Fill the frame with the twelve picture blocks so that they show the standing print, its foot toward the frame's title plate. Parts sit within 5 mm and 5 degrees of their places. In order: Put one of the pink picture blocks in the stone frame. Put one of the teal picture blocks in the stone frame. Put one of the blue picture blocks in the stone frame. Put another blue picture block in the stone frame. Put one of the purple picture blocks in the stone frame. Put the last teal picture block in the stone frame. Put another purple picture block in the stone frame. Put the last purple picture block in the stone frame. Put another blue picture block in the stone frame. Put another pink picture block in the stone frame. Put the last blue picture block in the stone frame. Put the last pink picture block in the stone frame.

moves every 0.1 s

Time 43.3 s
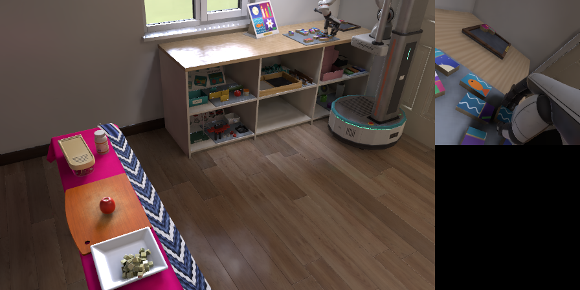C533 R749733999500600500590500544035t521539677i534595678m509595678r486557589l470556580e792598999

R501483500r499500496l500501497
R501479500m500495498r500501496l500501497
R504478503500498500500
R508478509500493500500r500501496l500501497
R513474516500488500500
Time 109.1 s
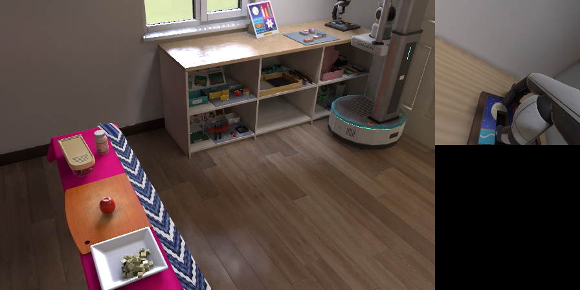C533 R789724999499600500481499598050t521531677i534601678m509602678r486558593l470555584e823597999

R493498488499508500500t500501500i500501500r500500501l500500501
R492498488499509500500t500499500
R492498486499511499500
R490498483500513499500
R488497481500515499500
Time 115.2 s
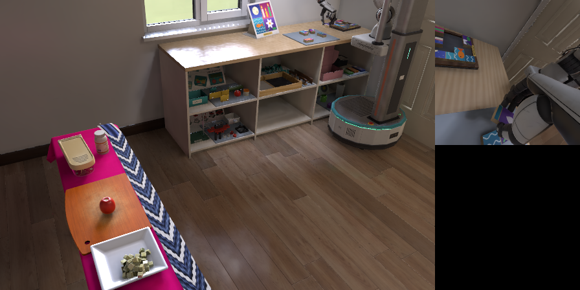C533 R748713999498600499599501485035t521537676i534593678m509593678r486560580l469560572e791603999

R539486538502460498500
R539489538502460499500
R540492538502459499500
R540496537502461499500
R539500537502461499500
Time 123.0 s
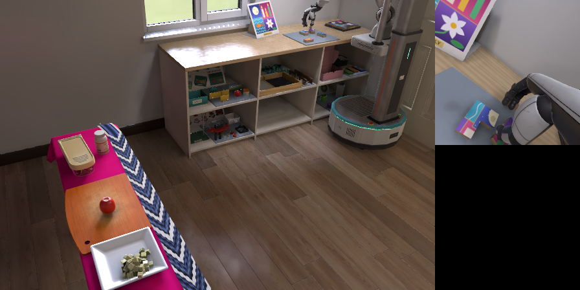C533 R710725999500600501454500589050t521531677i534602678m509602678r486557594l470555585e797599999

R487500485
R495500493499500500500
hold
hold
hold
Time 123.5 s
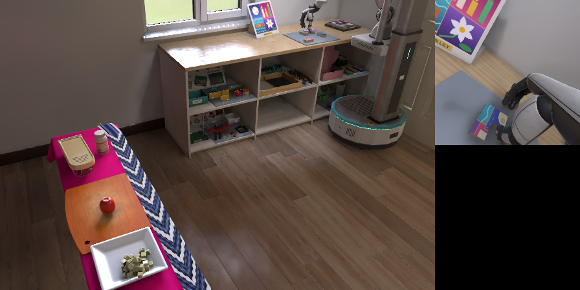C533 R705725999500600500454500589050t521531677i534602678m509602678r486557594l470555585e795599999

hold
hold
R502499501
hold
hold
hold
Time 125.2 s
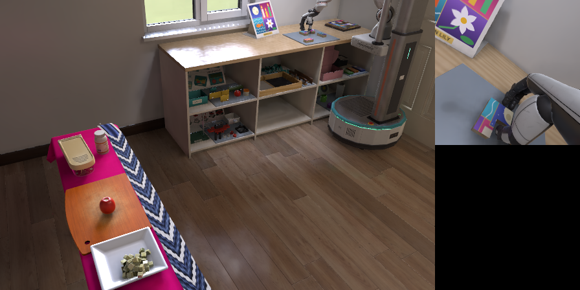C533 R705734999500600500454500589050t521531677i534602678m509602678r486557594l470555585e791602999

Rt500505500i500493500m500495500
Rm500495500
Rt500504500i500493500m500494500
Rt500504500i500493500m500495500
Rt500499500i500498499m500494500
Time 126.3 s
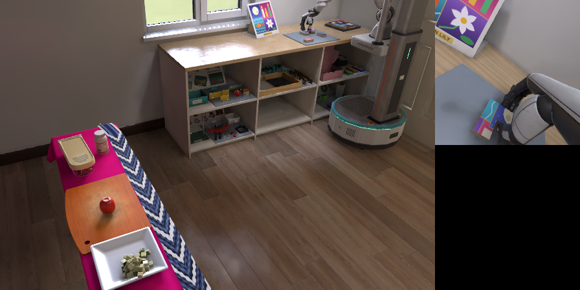C533 R705734999500600500454500589035t521537676i534592678m509593678r486557590l470556581e791602999

R501486500i499493499r500501496
R501479499r500501496l501501497
R502477500r500501496l500501497
R509484506500495500500
R517492512500491500500r500501496l500501497
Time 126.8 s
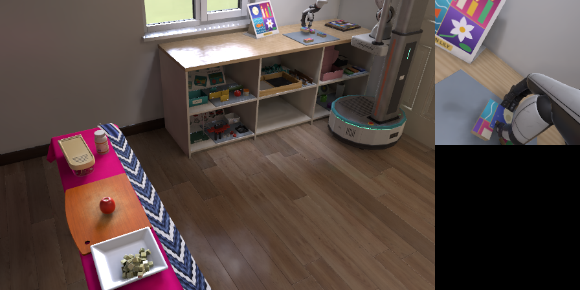C533 R706725999500600500451500587035t521537677i534592679m509593677r486558583l470558575e796599999

R521496514500489500500
R522495514500489501500
R521496513500490501500r499502498l500501499
R517496511500491500500
R515497509500493500500
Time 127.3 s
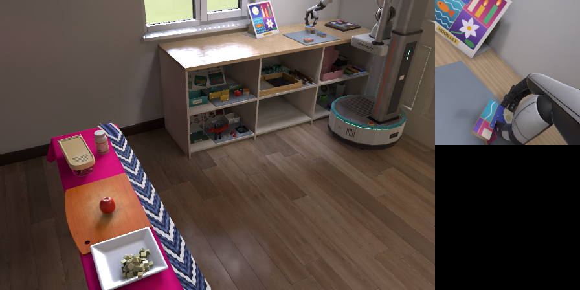C533 R717723999500600501435500576035t521537677i534592679m509593677r486560580l469559573e803596999

R514497509500494500500
R514497509500494500500
R514497508499493500500
R515497508499493500500
R514497509500493500500
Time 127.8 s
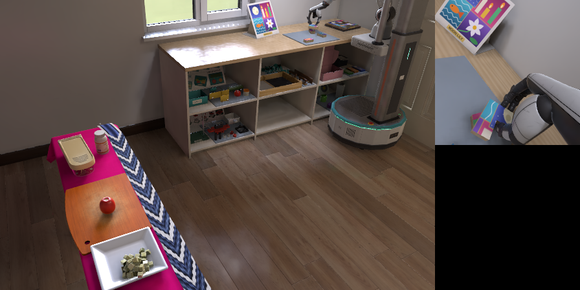C533 R724722999500600500426500567035t521537677i534592679m509593677r486560580l469559573e807596999

R516497510500492500500
R518497511500491500500
R520497513500490500500
R525497516500487500500
R531496520500483500500
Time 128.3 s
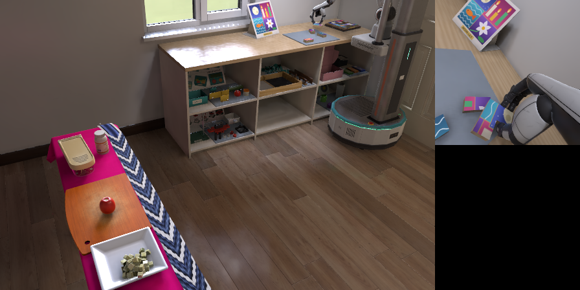C533 R734721999500600501414500552035t521537677i534592679m509593677r486560580l469559573e812596999

R535497523499481500500
R541498528499478500500
R547499532499475500500
R551501534499473500500
R551503533499473499500
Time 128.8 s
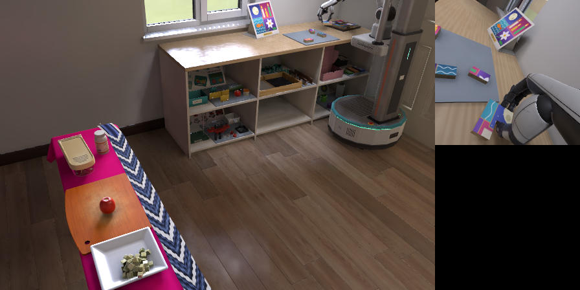C533 R754720999499600501401499515035t521537677i534592679m509593677r486560580l469559573e818602999

R550504533499474499500
R548505531499475499500
R545507529499477498500
R541507527499478498500
R535506523499481498500
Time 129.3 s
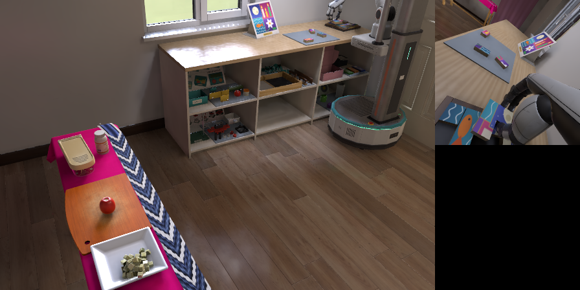C533 R782723999498600501407499463035t521537677i534592679m509593677r486560580l469559573e825620999

R528505517499486497500
R521504512499490497500
R515503509499492498500
R508502504
hold
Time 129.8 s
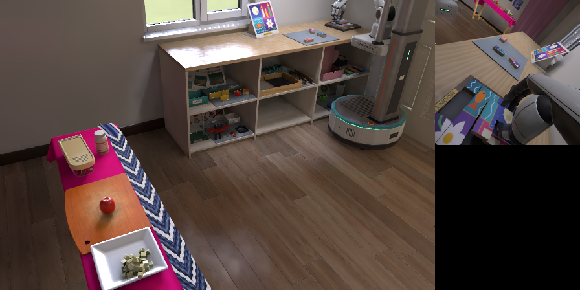C533 R792724999499600500415499447035t521537677i534592679m509593677r486560580l469559573e827632999

Rt502511498m499497500r500501500
hold
hold
hold
hold
R499499499
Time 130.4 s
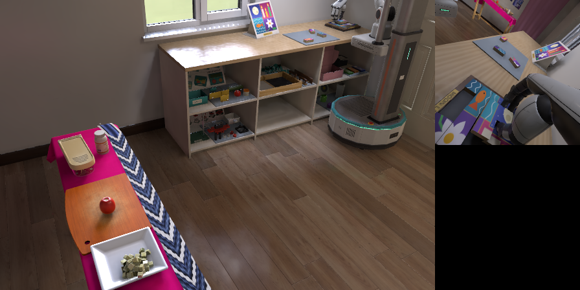C533 R792725999500600500415500447035t521537677i534592679m508593678r486561580l469559573e827632999

hold
R500499498
hold
hold
R500500499499500499500
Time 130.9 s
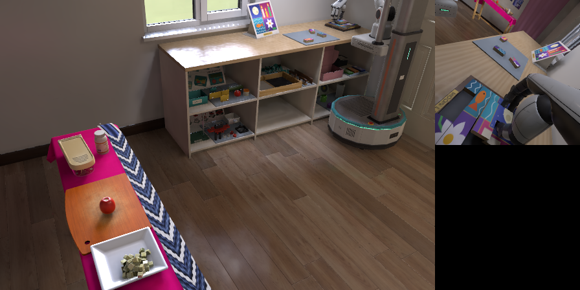C533 R792725999500600500415500447035t521537677i534592679m508593678r486561580l469559573e826632999

R499502499497501499500
hold
hold
hold
hold
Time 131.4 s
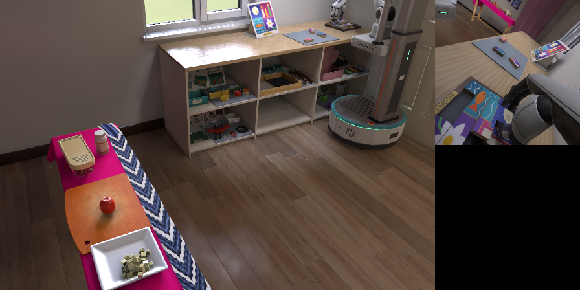C533 R792725999501600497415499448035t521537677i534592679m508593678r486561580l469559573e826634999

R501497499504500503500
R501496498508500505500
R502496496509500505500
R502498496507500504500
R502500497
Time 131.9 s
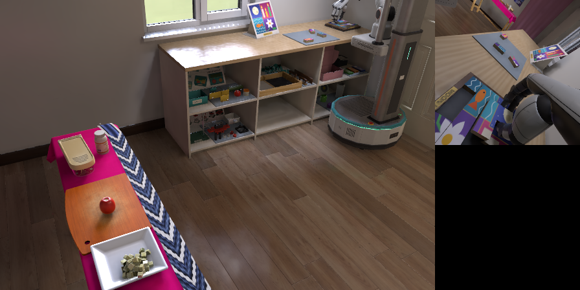C533 R792725999494599509415500448035t521537677i534592679m508593678r486561580l469559573e828625999

R501502499501500501500
R501502499
R501500497499500500500
R500500499497500498500
R499503502494500496500
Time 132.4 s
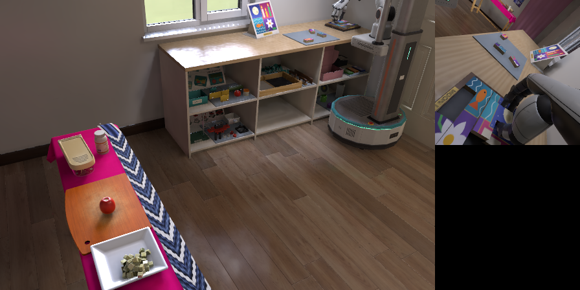C533 R792726999495600507415499448035t521537677i534592679m508593678r486561580l469559573e828626999

R498506503492500495500
R497506502492500495500
R498503501495500496500
hold
hold
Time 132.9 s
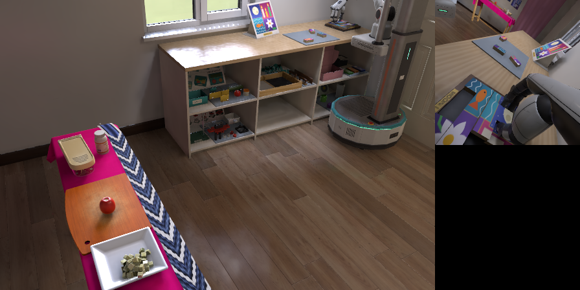C533 R792728999502600497415500448035t521537677i534592679m508593678r486561580l469559573e826636999

Rt501508499i500494499m500497499
R500499499500500500500t500503500i500498500m500499500
Rt500499500i500501500m500501500
Ri499502500m500502500
Rt500499500i500502500m500502500
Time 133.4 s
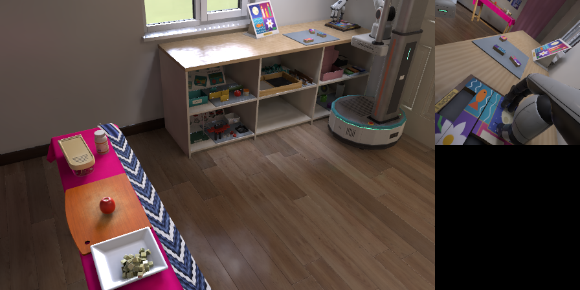C533 R792728999502600497415500448038t521535677i534594679m508595678r486561580l469559573e826636999

R500499499501500501500t500496500i500506500m500505500r500499502l500499502
R500498499t500493500i500509499m500508500l501497504
R501497499500500500500t500496500i500507499r500497508l501497508
R501494499m500503499r500498506l500499505
R499492499l500500503
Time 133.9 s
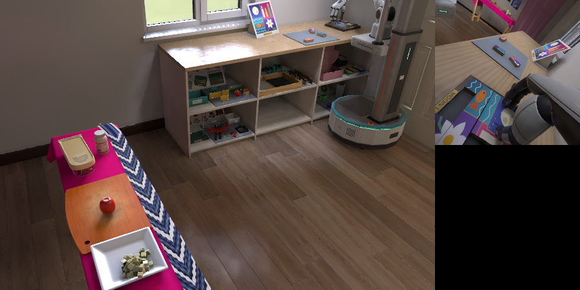C533 R792727999501600497415499448051t521530677i534603678m508602678r486558587l469556580e826635999

R493492494500501500500r500500503l501500502
R486494487500503500500t501501500i500499500l501500502
R477494480501505500500r500500503l501500502
R469493474501506500500r500500503l500500502
R462491468501507500500r500500503l500500502
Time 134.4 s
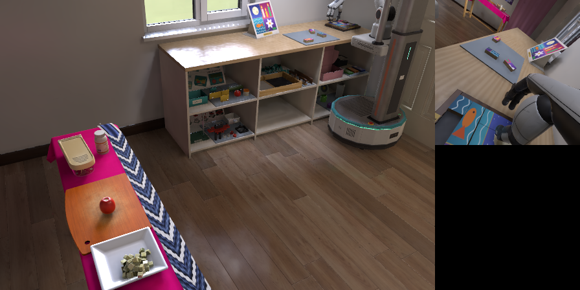C533 R782724999501600498411500454050t521531677i534602678m508602677r486558591l469556583e823624999

R459491464501508501500r500500503
R457492462500509501500l501499501
R457494463500509501500l501499501
R456496462501509501500
R456497462501509501500
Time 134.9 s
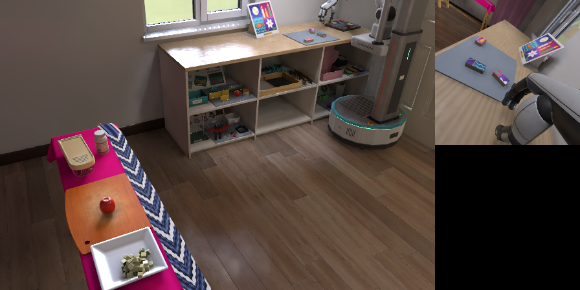C533 R755721999501600499404501471050t522531677i534602678m508602677r486557594l470555585e815609999

R457499463501509502500
R457502463501509502500
R457503463501509501500
R458504465501509501500
R462505467501508502500
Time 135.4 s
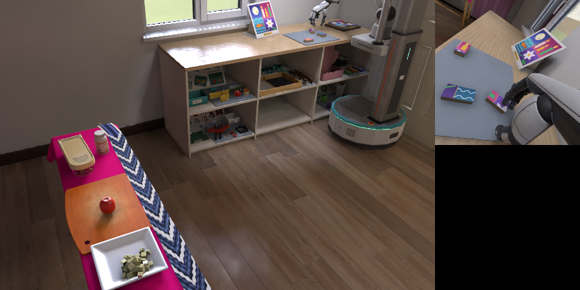C533 R731723999501600499401501489050t522531677i534602678m508602677r486557594l470555585e808602999

R468505471501507502500
R475503478501505502500
R481502484500503501500
R491500492500502501500
R497499497
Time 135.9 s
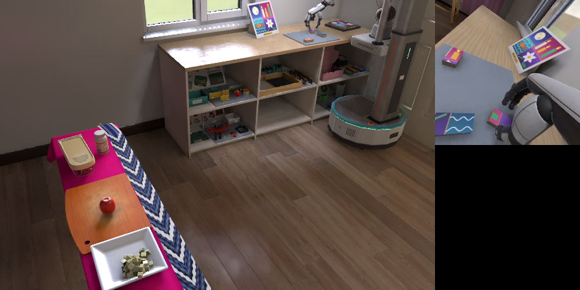C533 R720725999500600500400500496050t522531677i534602678m508602677r486557594l470555585e804600999

hold
hold
hold
hold
R502499500
hold
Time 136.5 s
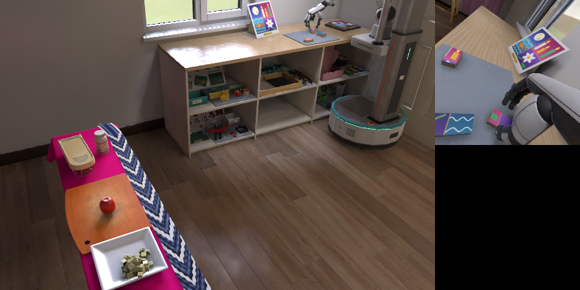C533 R720725999500600500400500496050t522531677i534602678m508602677r486557594l470555585e804600999

hold
hold
R502505499
R502512499
R501516499
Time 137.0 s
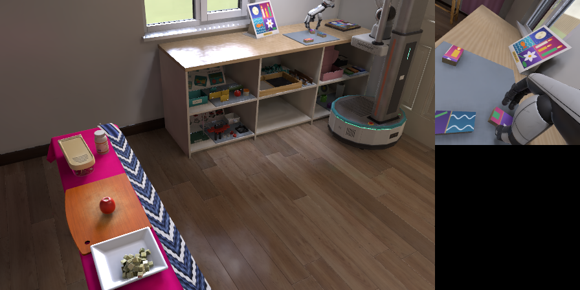C533 R720729999500600500400500496050t522531677i534602678m508602677r486557594l470555585e804601999

R501515499
R501511499
R502507499
R501502499
hold
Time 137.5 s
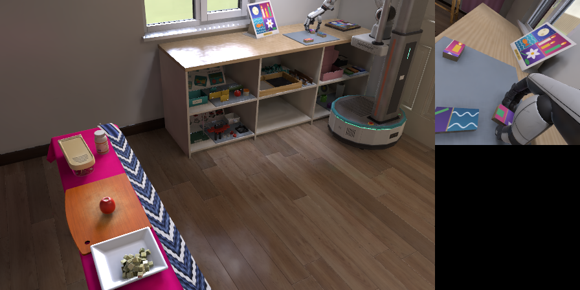C533 R720734999500600500400500496050t522531677i534602678m508602677r486557594l470555585e802603999

R501499500
hold
Rt500504500i500497500m500498501
Rt500506500i500494500m500496501
Rt500506500m500495500
Rt500505500i500494500m500494500
Rt500505500i500494500m501494500
